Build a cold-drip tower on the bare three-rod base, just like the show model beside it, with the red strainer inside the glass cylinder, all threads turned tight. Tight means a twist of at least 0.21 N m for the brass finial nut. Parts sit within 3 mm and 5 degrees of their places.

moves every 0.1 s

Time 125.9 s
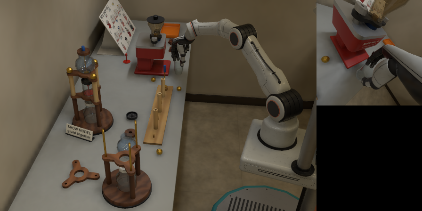C536 R526789764500600501459499591051t521527677i534600679m509600678r486557593l470555584e592695649

Rt501517497i499495498m500497498r500500496l501501496
Rt501517497i499493498m500495498r500500496
Ri499491498m500493498r500500496l501501496
Rr500500496l501501497
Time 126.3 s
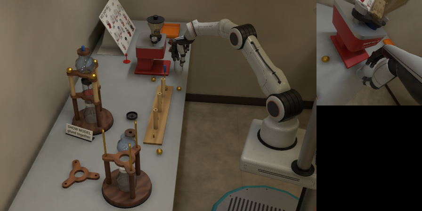C536 R526789764500600501459499591049t521530676i534600678m509600677r486557588l470557579e592695649

Rr500501496l501501497
Rr500501496l500501497
hold
Rr499501496l500501497
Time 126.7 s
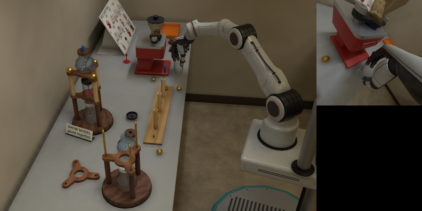C536 R526789764500600501459499591049t521530676i534600678m509600677r486558584l470558575e592695649

hold
R500496499r500501497l500501497
R500488499r500502498
R500479497
